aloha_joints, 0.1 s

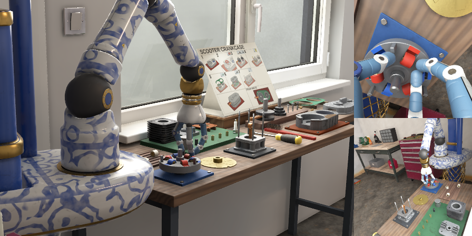R joints -39 39 -10 104 11 39 90, 459 242 66, 0 1 -100, 39 -92 0, 26, tips 0 -37 146, 11 7 147, -6 10 146. Torso joints 494. Base. Camera -354 -1316 567, 43 88 -22, 90 -44 1
[-0.684, 0.672, -0.182, 1.807, 0.188, 0.676, 1.562, 0.18, 0.000, -0.037, 0.146, 0.011, 0.007, 0.147, -0.006, 0.010, 0.146, 0.494, 0.000, 0.000, 0.000]

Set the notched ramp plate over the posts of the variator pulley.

[-0.736, 0.562, -0.201, 1.910, 0.177, 0.595, 1.597, 0.18, 0.000, -0.035, 0.147, 0.011, 0.007, 0.147, -0.011, 0.008, 0.146, 0.494, 0.000, 0.000, 0.000]
